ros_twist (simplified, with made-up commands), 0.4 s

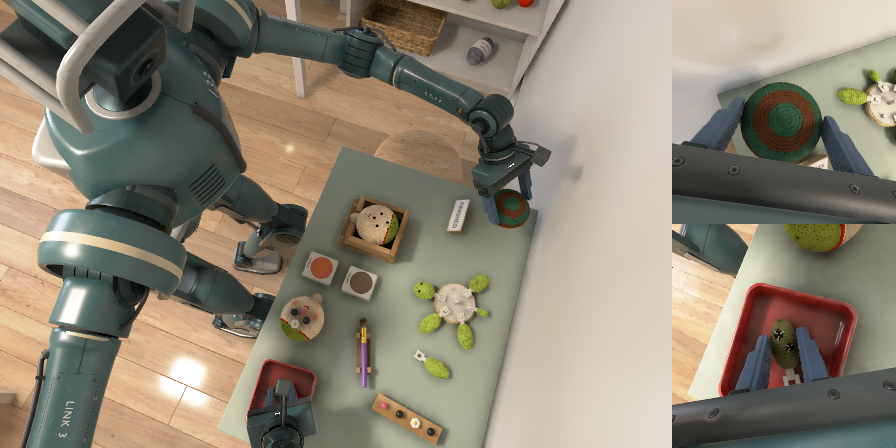R 274 -340 23, -22 49 -85, 92 38 -2, 28. L 668 90 102, 45 -42 -79, -69 -72 -1, 82. Base. Camera 385 -347 946, -7 37 -93, 99 17 0

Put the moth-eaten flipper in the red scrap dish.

right_twist: {linear: {x: 0.000, y: 0.000, z: -0.003}, angular: {x: 0.00, y: 0.00, z: 0.00}}
right_gripper: {position: 0.046}
left_twist: {linear: {x: 0.000, y: 0.000, z: 0.000}, angular: {x: 0.00, y: 0.00, z: 0.00}}
left_gripper: {position: 0.073}
cmd_vel: {linear: {x: 0.000, y: 0.000}, angular: {z: 0.000}}
